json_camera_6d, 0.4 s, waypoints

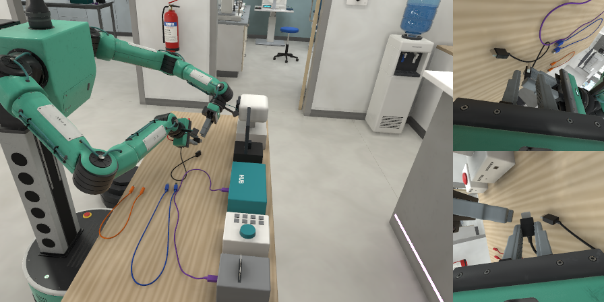R -135 -47 1349, 43 26 87, -8 97 -25, 19. L -99 -77 1363, -42 88 -21, -2 -24 -97, 25. Base. Camera 1573, 4 -85 -52
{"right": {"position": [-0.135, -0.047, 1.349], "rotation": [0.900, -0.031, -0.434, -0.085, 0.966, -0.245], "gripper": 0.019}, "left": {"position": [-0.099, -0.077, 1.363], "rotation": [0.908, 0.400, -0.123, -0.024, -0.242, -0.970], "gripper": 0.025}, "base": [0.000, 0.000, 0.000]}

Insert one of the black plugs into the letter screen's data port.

{"right": {"position": [-0.069, -0.032, 1.349], "rotation": [0.913, -0.164, -0.373, -0.092, 0.808, -0.582], "gripper": 0.000}, "left": {"position": [-0.087, -0.108, 1.390], "rotation": [0.943, 0.248, 0.221, 0.243, -0.062, -0.968], "gripper": 0.025}, "base": [0.000, 0.000, 0.000]}
